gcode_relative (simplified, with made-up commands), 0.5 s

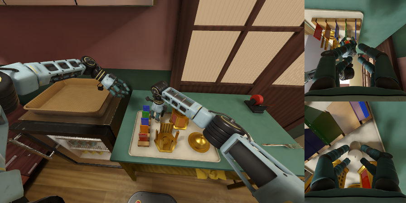R 544 5 884, 0 0 -100, 87 -49 0, 25, tips 19 -21 131, 19 20 131, -19 20 131, -19 -20 131. L 581 205 1035, 3 -69 -72, 100 4 0, 12, tips 19 14 131, 19 -14 131, -19 -14 131, -19 14 131. Base. Camera 137 9 1410, 71 6 -70, 8 -100 0

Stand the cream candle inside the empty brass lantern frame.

T1 G91 G1 X0.0 Y0.0 Z0.0 A0.0 B0.0 C0.0 S2.5
T1 M100 (thumb) 0.0 3.5 0.2
T1 M100 (index) 0.0 -3.1 0.3
T1 M100 (middle) 0.0 -3.8 0.1
T1 M100 (ring) 0.0 3.5 0.2
T2 G91 G1 X0.0 Y0.0 Z0.0 A0.0 B0.0 C0.0 S12.4
